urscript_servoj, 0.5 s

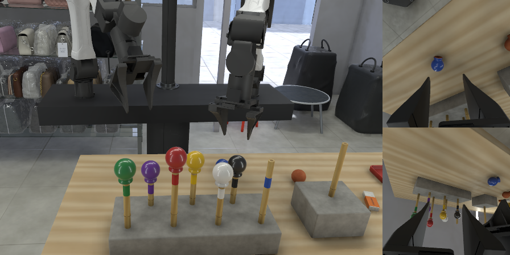R joints 28 -2 122 12 96 5, 425 -125 955, 70 25 -67, -34 94 -1, 58. L joints 24 41 65 60 89 -8, 482 116 903, 21 -11 -97, 53 85 2, 58. Camera 1199 -142 1252, -89 18 -41, 17 98 5
servoj([0.4831, -0.0310, 2.1328, 0.2064, 1.6791, 0.0836]) # right
rq_move(58) # right
servoj([0.4204, 0.7086, 1.1400, 1.0512, 1.5588, -0.1404]) # left
rq_move(58) # left

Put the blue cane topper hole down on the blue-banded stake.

servoj([0.2201, -0.3698, 2.2282, 0.3828, 1.6449, 0.0571]) # right
servoj([0.4550, 0.9336, 0.9061, 1.1238, 1.5424, -0.1685]) # left
